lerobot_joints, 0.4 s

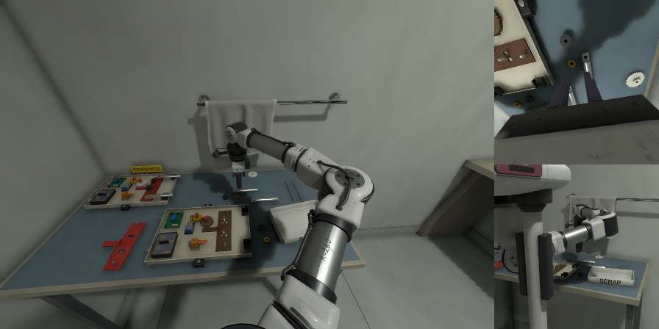R joints 46 103 -88 90 103 -92 -47, 789 -2 69, 0 -1 -100, 100 2 0, 28. Torso joints 481. Base. Camera 258 -5 519, 83 -5 -56, -6 -100 0
{"j1.pos": 46.1, "j2.pos": 102.9, "j3.pos": -87.8, "j4.pos": 90.0, "j5.pos": 102.6, "j6.pos": -92.4, "j7.pos": -46.6, "grip.pos": 26, "t1.pos": 481.2, "forward.pos": 0.0, "left.pos": 0.0, "turn_left.pos": 0.0}

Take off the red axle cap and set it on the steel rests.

{"j1.pos": 46.6, "j2.pos": 105.2, "j3.pos": -85.3, "j4.pos": 105.6, "j5.pos": 105.8, "j6.pos": -90.6, "j7.pos": -31.4, "grip.pos": 23, "t1.pos": 481.3, "forward.pos": 0.0, "left.pos": 0.1, "turn_left.pos": 0.0}
